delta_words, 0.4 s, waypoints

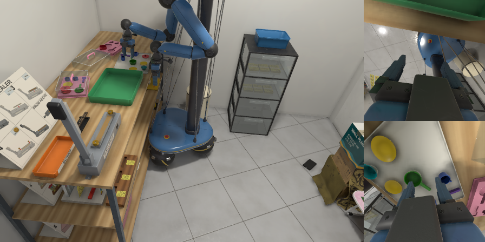R -350 824 1706, -1 100 1, -94 -1 35, 56. L -119 838 1400, 0 100 0, 10 0 100, 94. Base. Camera 890, 4 65 76, 100 -6 0

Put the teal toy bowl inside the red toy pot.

R right 123 down 4 near 98 tipright 1 L right 0 B500500500
